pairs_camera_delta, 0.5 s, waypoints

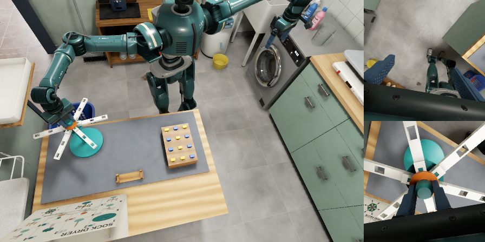R -521 7 891, -7 49 87, 61 -67 42, 31. L 465 -394 957, -7 48 87, -80 49 -34, 110. Base. Camera 1070, 7 -49 -87

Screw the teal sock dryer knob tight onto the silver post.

R: position x=+0 y=+0 z=+0 rotation rx=-1.6 ry=+13.4 rz=+23.8 grip=-30 | L: position x=+0 y=+0 z=+0 | base forward=+0 left=+0 turn_left=+0.0
